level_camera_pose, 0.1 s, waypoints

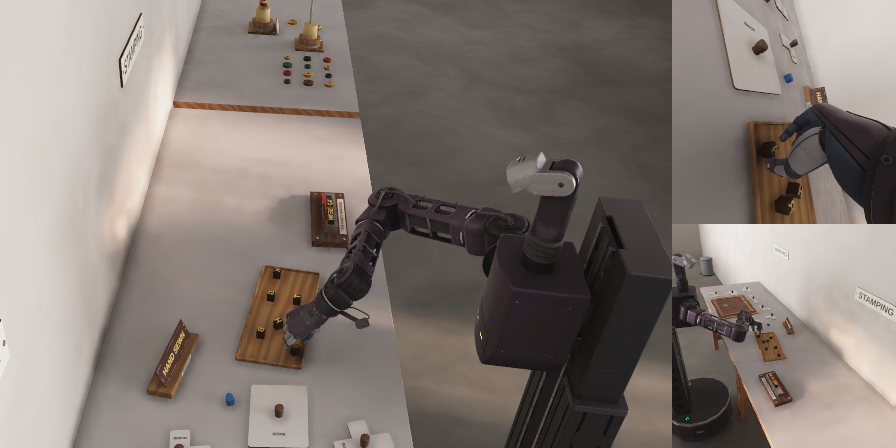R 19 1164 1161, -21 94 26, -80 -2 -60, 16, tips 13 19 104, 13 60 105, 5 36 62, -8 34 55, -18 33 50. Base. Camera 1983, 5 58 81, 100 -9 0
R505791540479594526420498440016t500500500i500500500m500500500r500500500l500500500 B500500500

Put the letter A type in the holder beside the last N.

R505794540479594526420498440009t500505500i500494500r500501500l499500500 B501500500
